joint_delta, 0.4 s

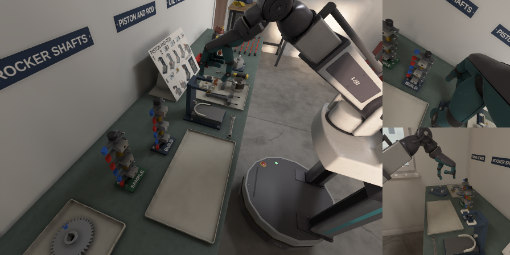R joints -25 120 91 -10 -84 28, 607 254 346, 1 14 -99, 100 -3 0, 35, tips 15 10 122, 15 85 122, 6 36 86, -9 31 78, -18 32 70. Torso joints 555. Base. Camera 499 749 624, 22 -66 -72, -93 -36 4

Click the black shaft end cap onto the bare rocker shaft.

done
